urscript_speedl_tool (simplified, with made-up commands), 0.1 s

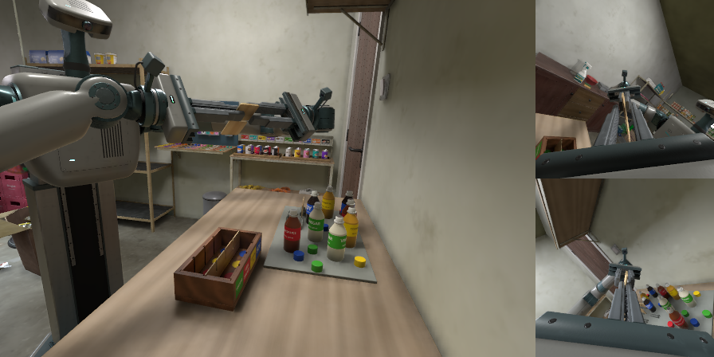R -69 1 599, 76 3 65, 41 75 -51, 3. L -36 0 626, -76 -3 -64, -41 -75 51, 26. Base. Camera 1180, 1 24 97, 100 -4 0

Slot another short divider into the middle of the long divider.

right: speedl(in_tool([-0.035, 0.066, -0.114, -0.11, -0.11, 0.04]), a=5)
right: rq_move(255)
left: speedl(in_tool([-0.031, -0.007, -0.179, 0.00, 0.00, 0.00]), a=5)
left: rq_move(203)
set_base([0.000, 0.000, 0.00])
